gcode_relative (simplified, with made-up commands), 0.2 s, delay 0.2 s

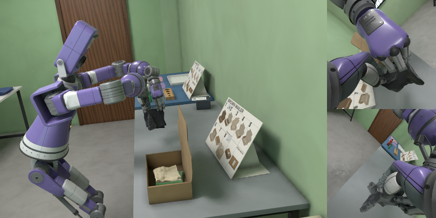R 458 43 242, 14 2 -99, -1 100 2, 0, tips 14 38 124, 21 50 125, 3 49 125, -13 47 121. L 537 45 242, 14 -1 -99, -1 100 -1, 0, tips 15 -36 125, 21 -50 126, 5 -50 125, -13 -47 122. Base. Camera 476 -1528 779, 5 94 -33, 99 -9 -9

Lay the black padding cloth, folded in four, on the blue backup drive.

M100 (base) -0.2 -32.9 -0.1
